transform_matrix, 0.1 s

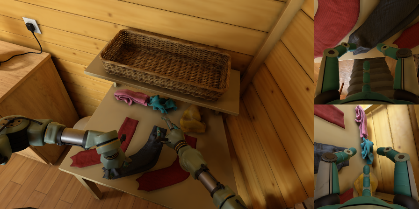R 656 -210 120, 79 51 -33, 60 -60 53, 55, tips 0 -36 146, 31 18 147, -31 18 146. L 432 -36 66, 0 -3 -100, 30 -95 3, 55, tips 0 35 146, 31 -18 146, -31 -18 146. Base. Camera 178 -199 874, 61 5 -79, 17 -98 7
right matrix: -0.078 0.603 0.794 0.656 0.617 -0.596 0.513 -0.210 0.783 0.530 -0.326 0.120; gripper: 0.055; thumb: 0.000 -0.036 0.146; index: 0.031 0.018 0.147; middle: -0.031 0.018 0.146
left matrix: 0.953 0.304 -0.001 0.432 0.304 -0.952 -0.029 -0.036 -0.010 0.027 -1.000 0.066; gripper: 0.055; thumb: 0.000 0.035 0.146; index: 0.031 -0.018 0.146; middle: -0.031 -0.018 0.146
base: 0.000 0.000 0.000

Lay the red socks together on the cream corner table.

right matrix: -0.270 0.708 0.653 0.649 0.734 -0.287 0.615 -0.223 0.623 0.645 -0.442 0.105; middle: -0.031 0.017 0.147
left matrix: 0.953 0.304 -0.001 0.432 0.304 -0.952 -0.029 -0.036 -0.010 0.028 -1.000 0.066; gripper: 0.056; thumb: 0.000 0.036 0.146
